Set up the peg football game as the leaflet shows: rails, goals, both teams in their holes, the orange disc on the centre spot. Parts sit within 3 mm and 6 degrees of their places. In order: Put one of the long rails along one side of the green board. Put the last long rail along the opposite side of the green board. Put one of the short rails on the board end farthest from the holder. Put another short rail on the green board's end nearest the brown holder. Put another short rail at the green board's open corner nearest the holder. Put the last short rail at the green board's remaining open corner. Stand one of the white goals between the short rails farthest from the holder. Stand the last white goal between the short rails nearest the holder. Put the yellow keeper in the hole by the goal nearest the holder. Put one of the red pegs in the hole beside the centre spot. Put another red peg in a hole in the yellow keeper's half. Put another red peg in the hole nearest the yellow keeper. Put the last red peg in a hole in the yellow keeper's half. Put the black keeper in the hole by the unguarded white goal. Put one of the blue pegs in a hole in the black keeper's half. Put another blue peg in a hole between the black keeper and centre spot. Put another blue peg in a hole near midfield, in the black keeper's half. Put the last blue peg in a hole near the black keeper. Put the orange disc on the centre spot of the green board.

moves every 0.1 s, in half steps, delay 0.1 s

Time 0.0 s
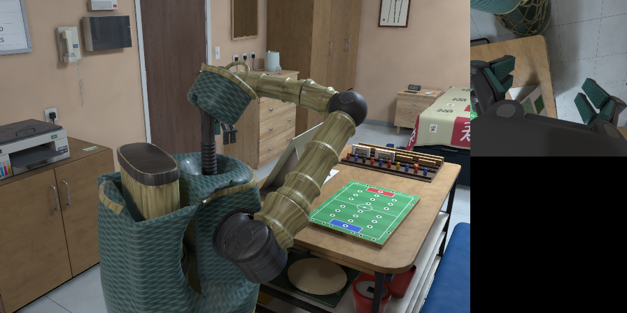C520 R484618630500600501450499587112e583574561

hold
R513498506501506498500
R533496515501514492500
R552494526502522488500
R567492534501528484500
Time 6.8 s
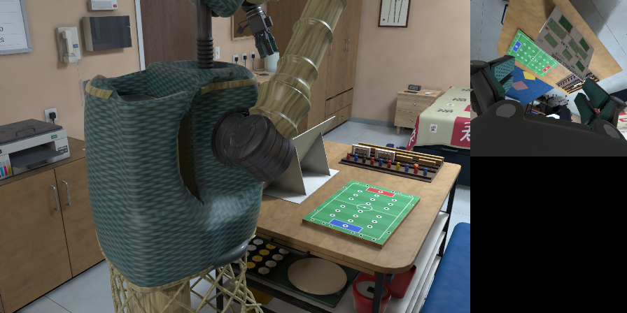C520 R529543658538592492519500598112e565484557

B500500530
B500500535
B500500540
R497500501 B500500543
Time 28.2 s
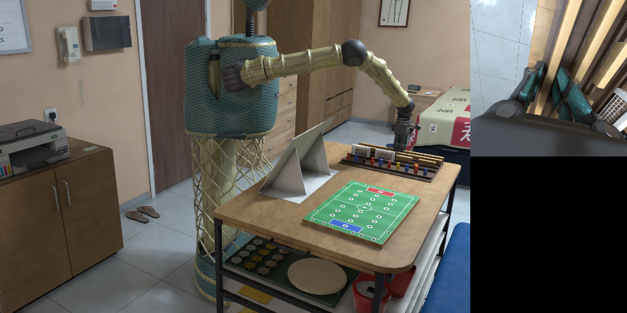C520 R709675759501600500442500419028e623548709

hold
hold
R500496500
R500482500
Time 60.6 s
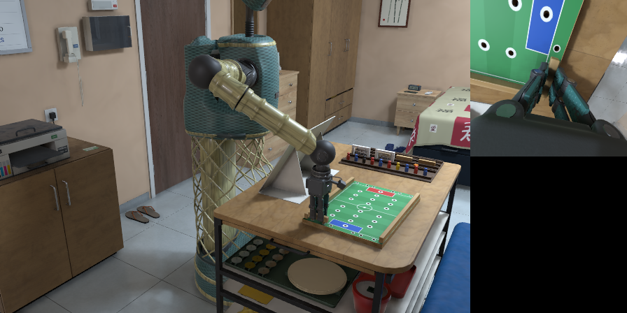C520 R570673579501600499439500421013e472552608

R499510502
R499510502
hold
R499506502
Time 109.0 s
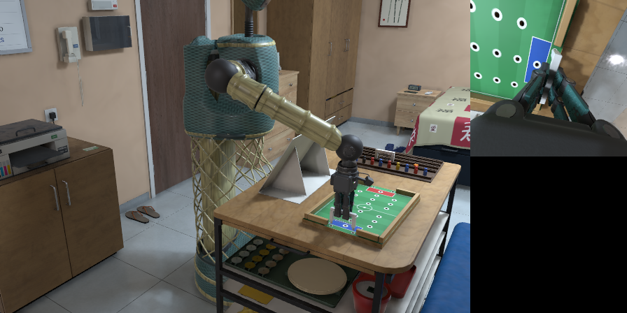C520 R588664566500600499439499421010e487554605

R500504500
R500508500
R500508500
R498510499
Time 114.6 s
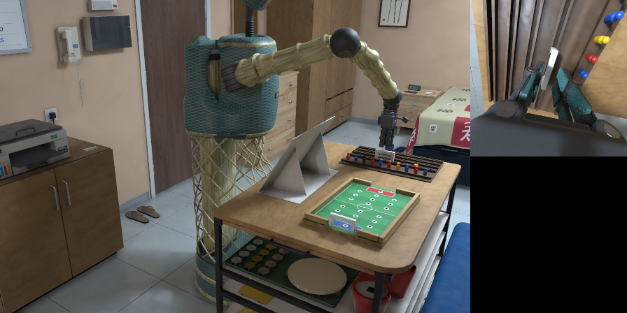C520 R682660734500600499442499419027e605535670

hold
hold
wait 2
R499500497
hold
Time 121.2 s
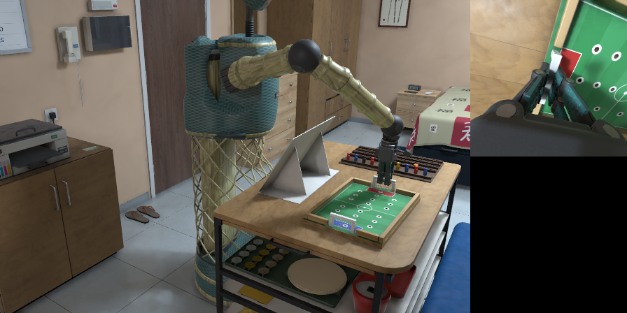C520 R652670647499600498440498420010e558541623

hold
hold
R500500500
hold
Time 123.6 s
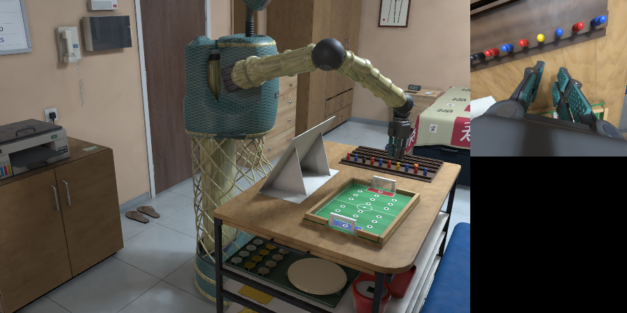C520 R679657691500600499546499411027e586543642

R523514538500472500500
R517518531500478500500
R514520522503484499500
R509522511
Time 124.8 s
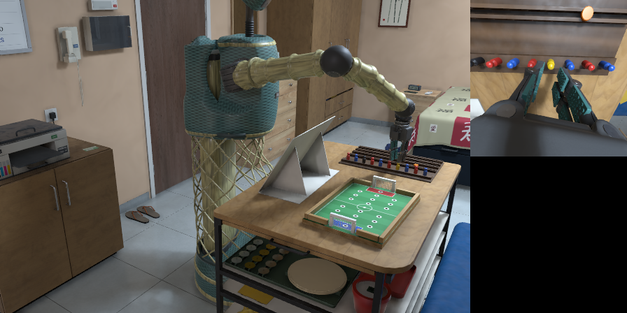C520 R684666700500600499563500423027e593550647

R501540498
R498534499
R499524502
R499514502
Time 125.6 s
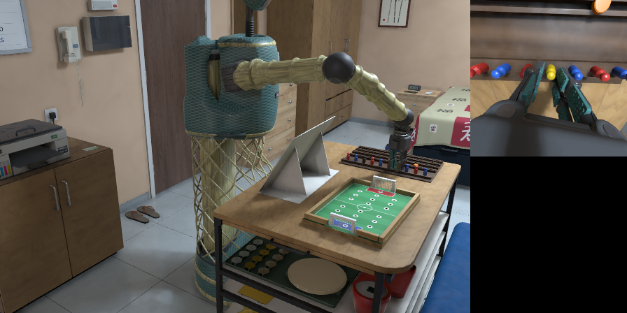C520 R684675699500600500563500423027e595555648

hold
hold
R500496500
R500484500
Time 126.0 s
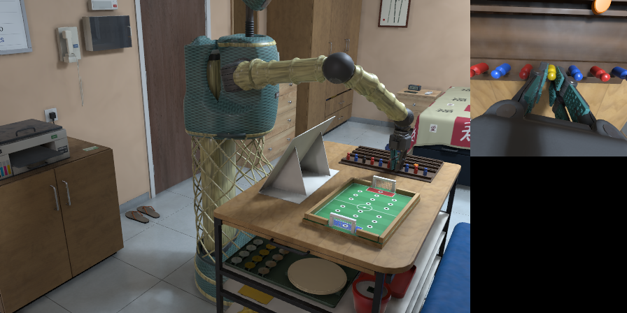C520 R684675699500600500563500423014e595555648

R498466499
R490452486
R477444469
R464444445
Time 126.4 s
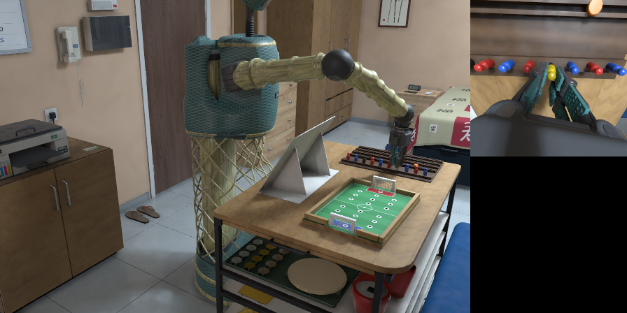C520 R683667697501600499564499423014e590549644

R453452429
R445460420500502500500
R444464417
R445466415
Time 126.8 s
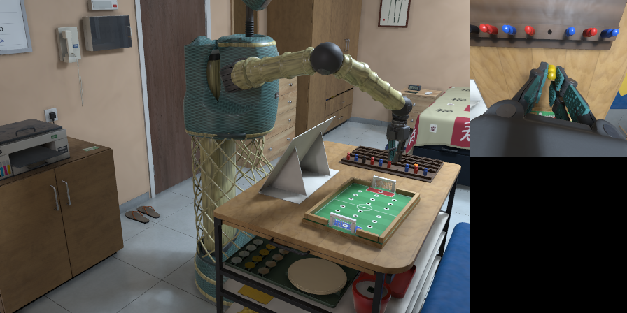C520 R672658682501600499563499422014e574543632

R445470415
R445476415499502502500
R443480415
R443488415
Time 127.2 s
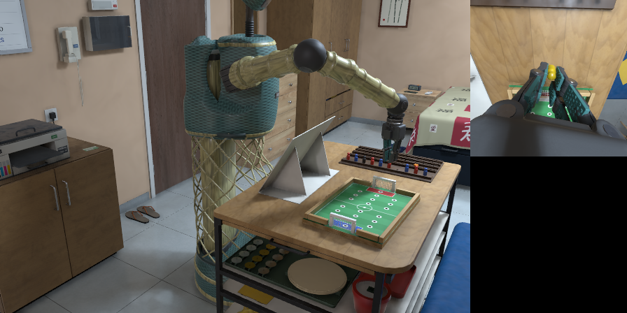C520 R660652663501600499562499422014e557541622

R443502415499502502500
R449522421
R455540429
R466556450
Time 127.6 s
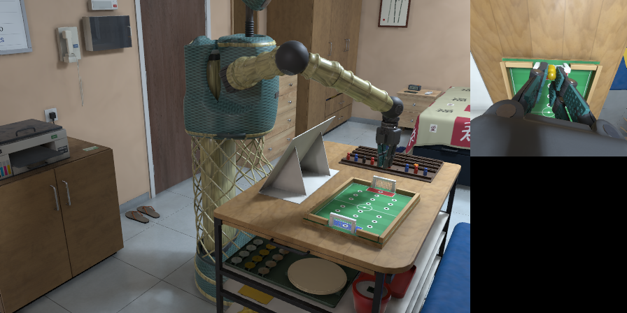C520 R648654645500600500561499421014e543544615

R479560469
R490556486
R496548494
R500534500
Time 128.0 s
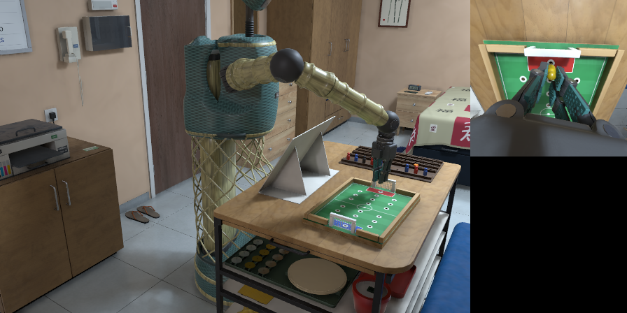C520 R644666639500600499561499421014e543549614

R499522502
R500508500
hold
R499500502
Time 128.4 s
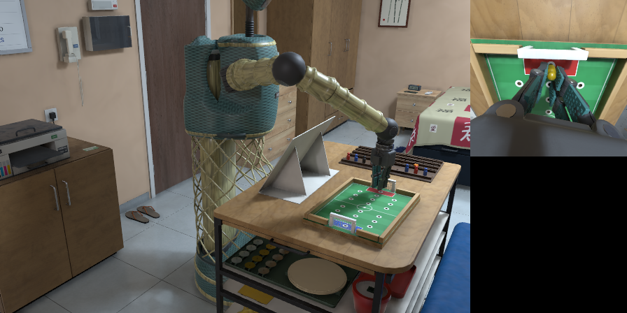C520 R644670638500600499561499421014e543551614

hold
hold
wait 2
R500502500
R500506500
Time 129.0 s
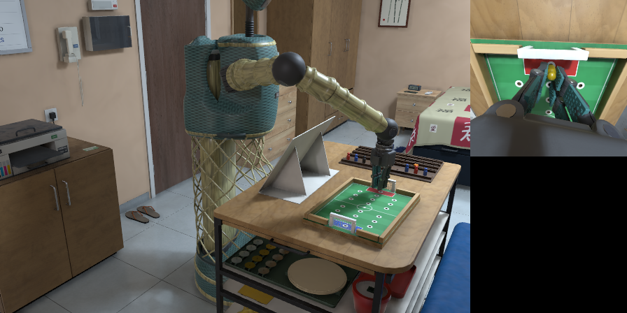C520 R644671638500600499561499421014e544551614

R500506500
R502506501
hold
R499502502
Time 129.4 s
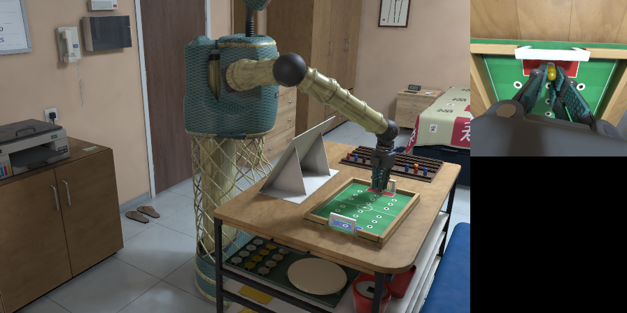C520 R644672638500600499561499421014e544552614

R499502502
R500504500
hold
R499504502
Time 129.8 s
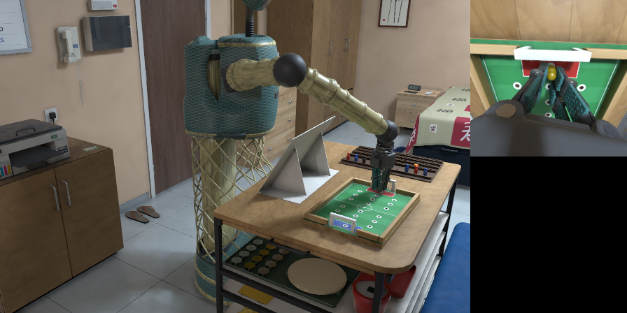C520 R644673638500600499561499421014e544552614

R499506502
R500510500
R500510500
R500508500
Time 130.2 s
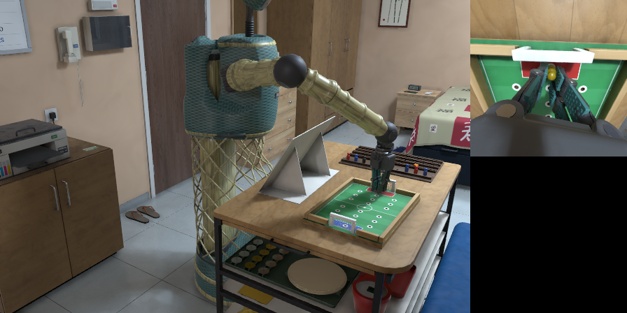C520 R644675638500600499561499421014e545553614

hold
hold
R499500502500500500514
hold
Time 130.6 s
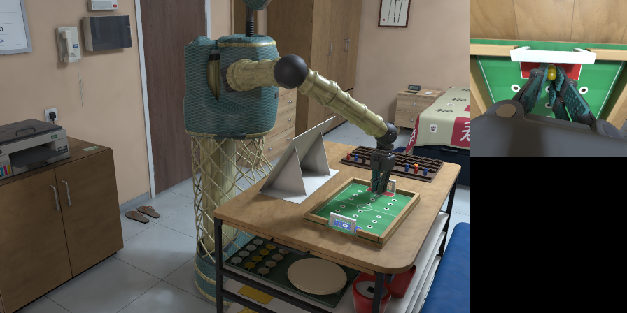C520 R644675638500600499561499421016e545553614

hold
R502498501
R502484501
R499460502
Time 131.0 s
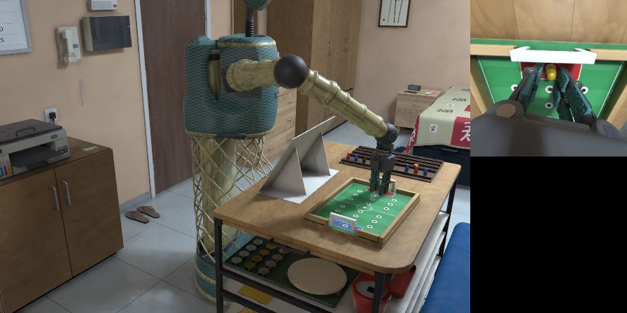C520 R644674638500600499561499421029e545553614

R503436510500504500500
R509420522500508500500
R520420541500516500500
R531440564500526500500
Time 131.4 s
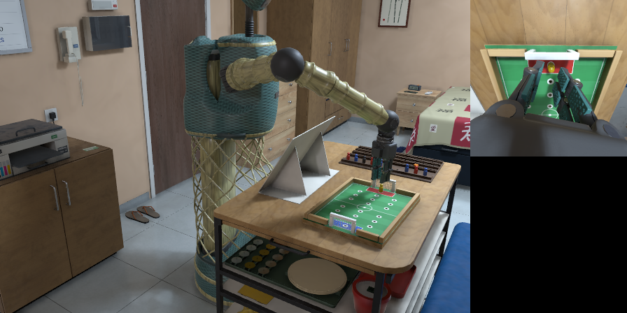C520 R646659643501600499556499417029e543545615

R538464579499534502500
R542482586499536502500
R543496589500536500500
R542502588502536501500
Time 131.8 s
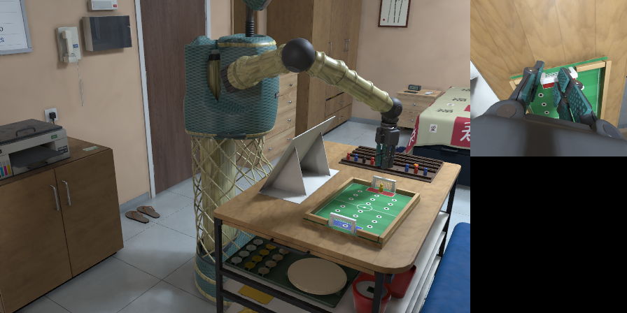C520 R655654660500600499533499406029e556539622

R543506585502534501500
R543506585500534500500
R542508586500536500500
R542508586501536498500e564500547
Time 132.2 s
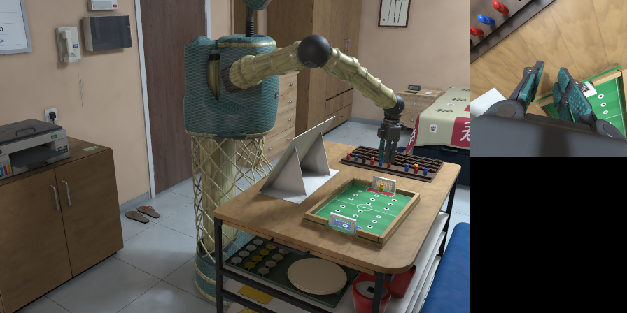C520 R664656679500600499507499400029e571537632

R543510585501536498500e563504549
R542510582500534500500e564500554
R541510578500532500500e560500552
R535512569501528498500
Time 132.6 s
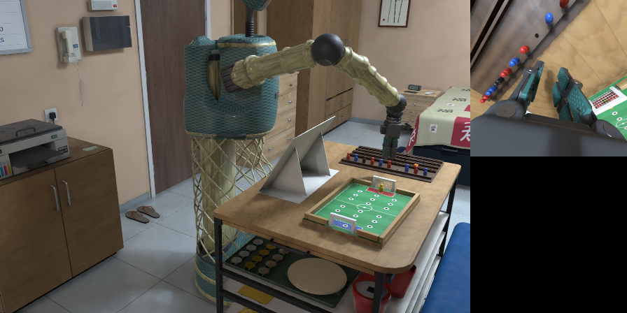C520 R673658697500600499481499402029e585537644

R528516560501524498500
R522518546501520498500
R517520531500514500500
R509520516500508500500
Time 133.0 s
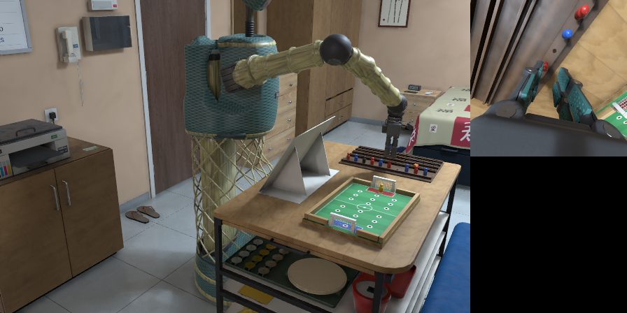C520 R678662707500600500466500406029e593539652

R504514508
R499506502
hold
hold
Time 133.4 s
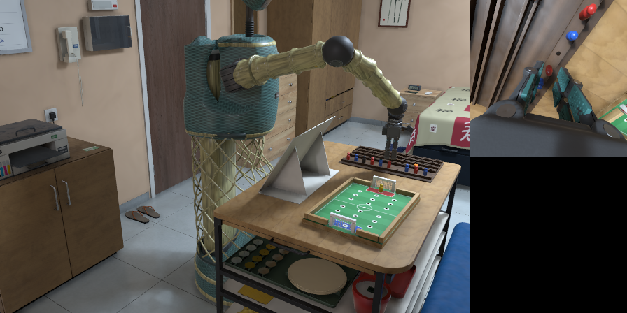C520 R679664708500600500465500406029e594540652

hold
R500514500
R500530500
R500540500
R502540501
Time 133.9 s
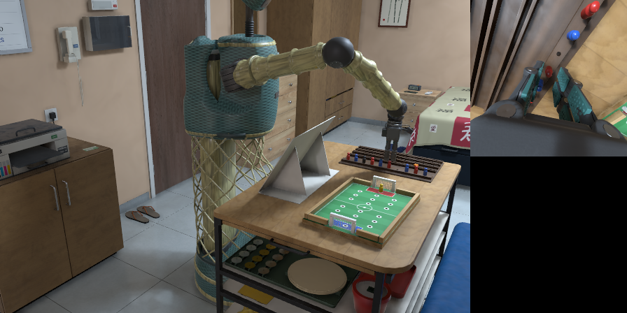C520 R679668708500600500465500406029e596543653

R500534500
R500524500
R500512500
R499506502
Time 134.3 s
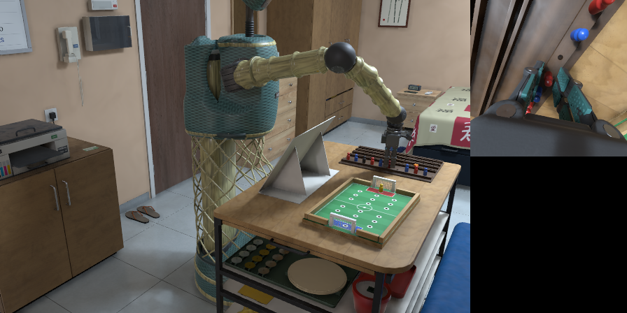C520 R679674708500600500465500406029e597547653

hold
hold
R500500500498500499472
hold
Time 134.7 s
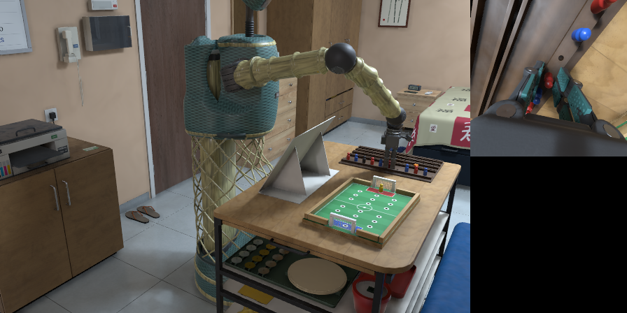C520 R679675708500600500465500406029e597547654

R500500500500500500500
hold
R500496500
R499482502
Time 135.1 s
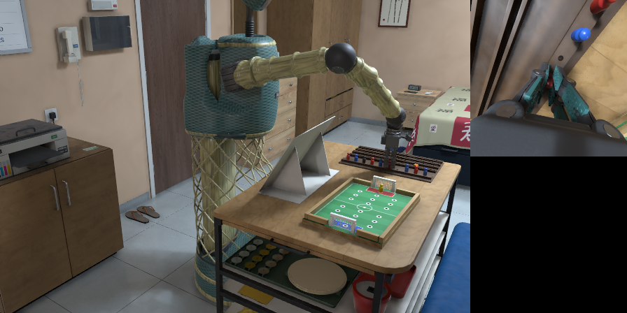C520 R679675708501600499465500406011e597547654

R498466499
R491448484500502500500
R479438463
R464446439500506500500
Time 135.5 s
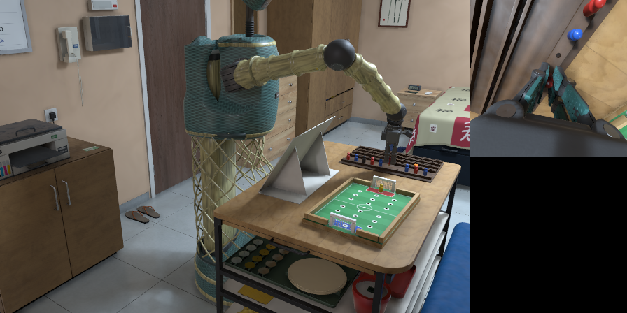C520 R678667705501600499464500407011e592540650

R453458420500508500500
R450472411501508503500
R447480408501508503500
R448486406499508502500
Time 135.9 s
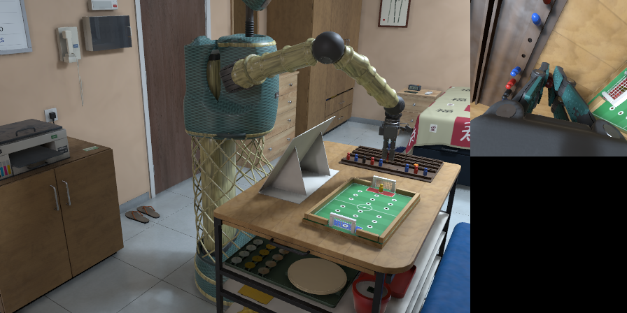C520 R668658688501600500459500409011e576535637

R447490408497508501500
R447492408500508500500
R445496407500510500500
R448496406499510502500
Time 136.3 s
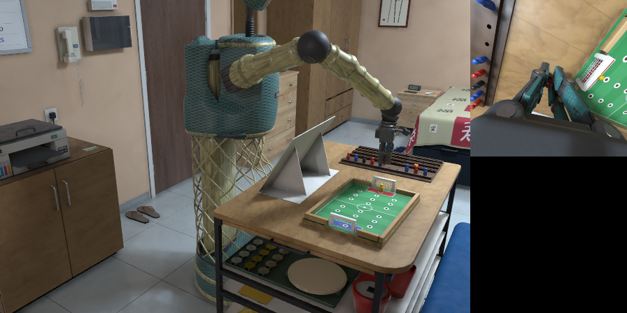C520 R656657668501600500454500411011e560534626

R448498406499508502500
R449500408500508500500
R447502408498508499500
R447506408497508501500
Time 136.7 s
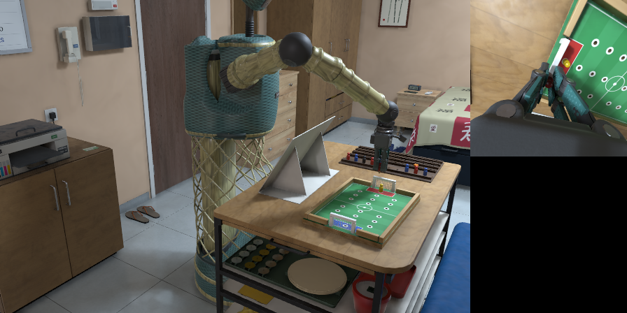C520 R645656647501600500448500415011e543536618

R446510410499508502500
R448514410499508502500
R450520413500508500500
R456526424498508499500
